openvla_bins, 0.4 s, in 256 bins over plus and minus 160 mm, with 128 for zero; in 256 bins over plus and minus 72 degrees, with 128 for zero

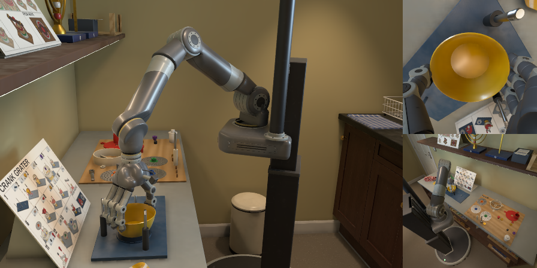R -214 249 1194, -2 96 28, -62 21 -75, 132, tips 0 -79 176, 30 71 179, 0 76 178, -30 69 179. Base. Camera 672, 3 -96 -28

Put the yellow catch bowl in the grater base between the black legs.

127 137 131 127 128 128 195 128 128 128 128 128 128 128 128 128 128 128 128 128 128 128
